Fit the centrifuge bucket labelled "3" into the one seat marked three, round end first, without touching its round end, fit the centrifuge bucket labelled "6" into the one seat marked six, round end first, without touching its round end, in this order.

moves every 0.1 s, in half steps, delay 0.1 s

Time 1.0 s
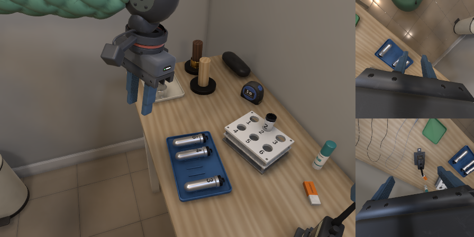C545 R567569283500600500411500546110e564509156 L483586345479597489432493573034e370539370

L583546482488530514500e627502472
L581548481488530514500e627494461
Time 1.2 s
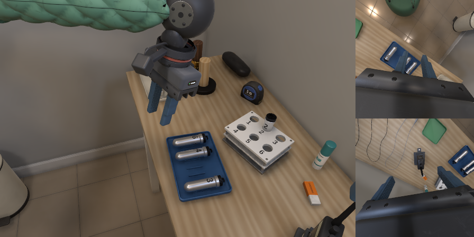C545 R567569283500600500411500546110e564508156 L495592343470594486443494582034e382538368

L581554481488530516500e631506456
L577554483490530515500e628506449
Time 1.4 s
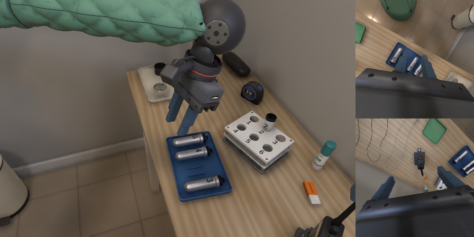C545 R567569283500600500411500546110e564508156 L502596342465592486450494587034e395537363

R496496499 L573562482490530515500e625512445
L571564484488530514500e628512435
